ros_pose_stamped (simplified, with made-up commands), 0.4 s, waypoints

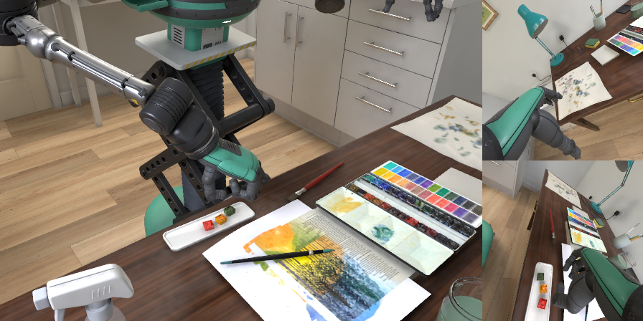R 452 -342 810, -3 -1 -100, 56 83 -3, 14, tips 18 27 107, 18 67 108, 6 44 74, -10 40 66, -21 39 59. L 407 330 999, 0 0 -100, -100 0 0, 96, tips 15 12 123, 21 -106 124, 4 -106 125, -13 -107 122, -28 -104 102. Base. Camera 863 -753 1270, -58 60 -55, 72 69 0
right_pose: {position: {x: 0.4521, y: -0.3416, z: 0.8099}, orientation: {x: -0.293, y: -0.956, z: 0.011, w: 0.014}}
right_gripper: {position: 0.0140}
right_thumb: {thumb_x: 0.0177, thumb_y: 0.0266, thumb_z: 0.1066}
right_index: {index_x: 0.0175, index_y: 0.0675, index_z: 0.1078}
right_middle: {middle_x: 0.0063, middle_y: 0.0439, middle_z: 0.0744}
right_ring: {ring_x: -0.0096, ring_y: 0.0400, ring_z: 0.0658}
right_little: {little_x: -0.0210, little_y: 0.0390, little_z: 0.0594}
left_pose: {position: {x: 0.4067, y: 0.3302, z: 0.9991}, orientation: {x: 0.707, y: -0.707, z: -0.001, w: 0.001}}
left_gripper: {position: 0.0960}
left_thumb: {thumb_x: 0.0150, thumb_y: 0.0120, thumb_z: 0.1231}
left_index: {index_x: 0.0211, index_y: -0.1057, index_z: 0.1242}
left_middle: {middle_x: 0.0040, middle_y: -0.1062, middle_z: 0.1253}
left_ring: {ring_x: -0.0125, ring_y: -0.1069, ring_z: 0.1215}
left_little: {little_x: -0.0282, little_y: -0.1044, little_z: 0.1022}
base: {forward: 0.0000, left: 0.0000, turn_left: 0.000}

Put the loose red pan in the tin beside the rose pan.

right_pose: {position: {x: 0.4315, y: -0.3852, z: 0.7983}, orientation: {x: -0.207, y: -0.978, z: 0.001, w: 0.003}}
right_thumb: {thumb_x: 0.0176, thumb_y: 0.0271, thumb_z: 0.1066}
right_index: {index_x: 0.0175, index_y: 0.0671, index_z: 0.1078}
right_middle: {middle_x: 0.0063, middle_y: 0.0440, middle_z: 0.0744}
right_ring: {ring_x: -0.0096, ring_y: 0.0401, ring_z: 0.0658}
right_little: {little_x: -0.0208, little_y: 0.0389, little_z: 0.0594}
left_pose: {position: {x: 0.4068, y: 0.3302, z: 0.9991}, orientation: {x: 0.707, y: -0.707, z: -0.001, w: 0.001}}
base: {forward: 0.0000, left: 0.0001, turn_left: 0.000}
